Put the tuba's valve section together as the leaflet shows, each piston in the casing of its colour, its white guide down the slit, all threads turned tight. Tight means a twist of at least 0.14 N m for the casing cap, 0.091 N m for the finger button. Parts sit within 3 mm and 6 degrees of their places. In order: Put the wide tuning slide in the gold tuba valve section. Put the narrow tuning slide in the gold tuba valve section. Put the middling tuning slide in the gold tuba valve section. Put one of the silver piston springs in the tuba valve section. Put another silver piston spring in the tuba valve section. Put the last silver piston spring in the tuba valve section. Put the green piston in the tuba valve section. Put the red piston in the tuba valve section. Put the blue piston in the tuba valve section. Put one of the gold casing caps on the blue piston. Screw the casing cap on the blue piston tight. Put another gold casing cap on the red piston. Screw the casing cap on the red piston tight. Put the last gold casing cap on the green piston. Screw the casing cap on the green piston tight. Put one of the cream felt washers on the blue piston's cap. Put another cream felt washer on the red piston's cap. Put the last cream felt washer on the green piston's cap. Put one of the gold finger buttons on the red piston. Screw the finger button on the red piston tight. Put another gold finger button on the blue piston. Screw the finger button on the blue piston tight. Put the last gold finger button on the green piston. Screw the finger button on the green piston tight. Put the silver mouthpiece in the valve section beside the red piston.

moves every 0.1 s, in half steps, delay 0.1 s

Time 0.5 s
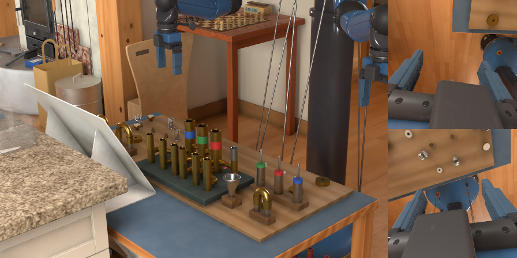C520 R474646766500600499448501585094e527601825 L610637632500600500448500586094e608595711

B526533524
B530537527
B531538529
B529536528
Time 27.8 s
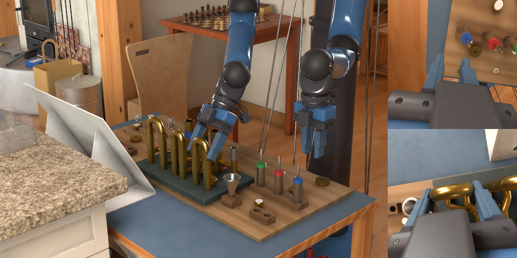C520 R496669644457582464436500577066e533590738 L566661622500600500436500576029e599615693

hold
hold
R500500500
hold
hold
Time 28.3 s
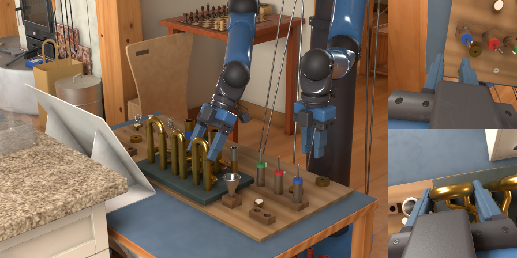C520 R496669644457583464436500577066e533590739 L566661622500600500436500576029e599615693

hold
R500500500500500500510
R500500500500500500508
hold
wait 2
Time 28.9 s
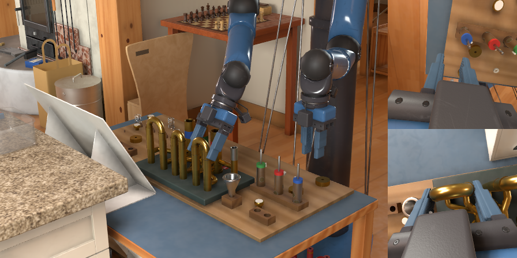C520 R496669644457583464436500577068e533590739 L566661622500600500436500576029e599615693

hold
hold
R500486500
R500464500
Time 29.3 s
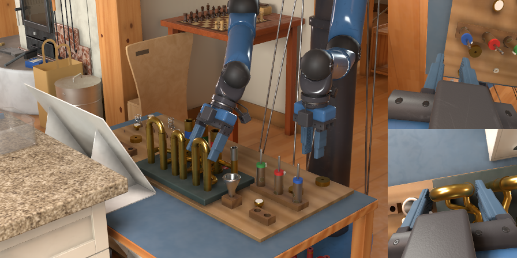C520 R496669644457583464436500577074e533590739 L566661622500600500436500576029e599615693

R499442510502502499500
R497424524502506496500
R490424550506510494500
R484436580508516490500
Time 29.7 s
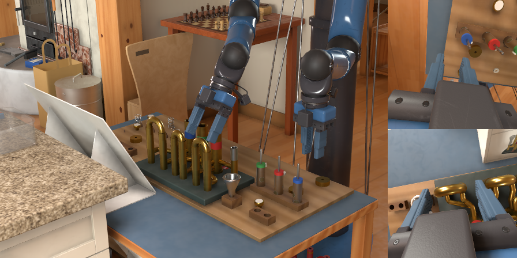C520 R495655648458584466438500578074e534597745 L566661622500600500436500576029e599615693

R478456605508520487466
R475482622512522485500
R474508632512526482500
R474526632511528481500
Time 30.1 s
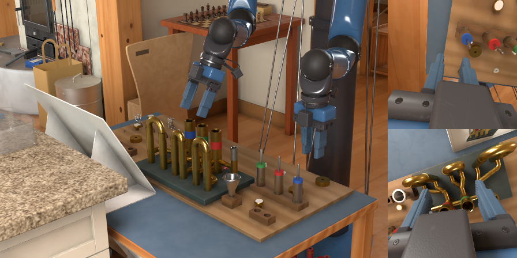C520 R490647672462590478450500587074e532607759 L566661622500600500436500576029e599615693

R476538631510528479500
R478548627510530479500
R479554624509530477500
R479560621509528477500
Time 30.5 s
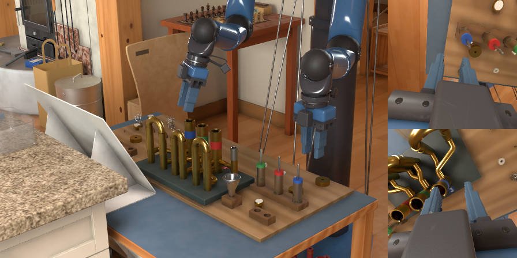C520 R485656700474596491470501595040e531615775 L566661622500600500436500576029e599615693

R481564616507528478500
R481566613505526478500
R482566610502524482500
R484570606502522484500
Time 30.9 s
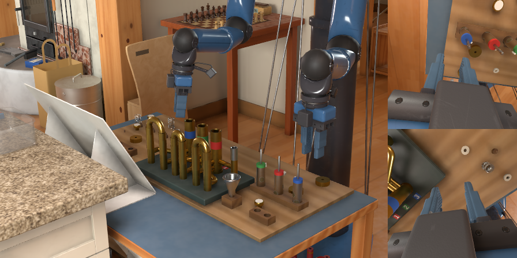C520 R481670726490600498490501599040e533619790 L566661622500600500436500576029e599615693

R486566591500518486500
R489552567501512490500
R493534540501506494500
R497516517
